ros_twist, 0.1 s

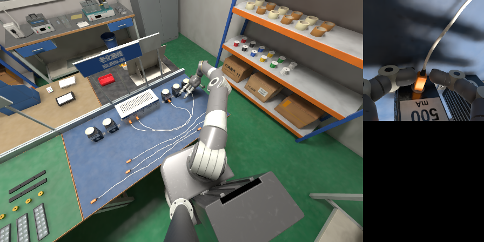R 741 -277 827, 10 31 -95, -38 89 25, 17, tips 0 -22 158, 30 114 165, 0 19 160, -30 114 165. Base. Camera 2 130 1698, 46 -20 -86, -39 -92 0

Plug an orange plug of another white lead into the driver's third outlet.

twist: {linear: {x: 0.000, y: 0.000, z: 0.000}, angular: {x: 0.00, y: 0.00, z: 0.00}}
gripper: {position: 0.017}
thumb: {thumb_x: 0.000, thumb_y: 0.000, thumb_z: 0.000}
index: {index_x: 0.000, index_y: 0.000, index_z: 0.000}
middle: {middle_x: 0.000, middle_y: 0.000, middle_z: 0.000}
ring: {ring_x: 0.000, ring_y: 0.000, ring_z: 0.000}
cmd_vel: {linear: {x: 0.000, y: 0.000}, angular: {z: 0.00}}
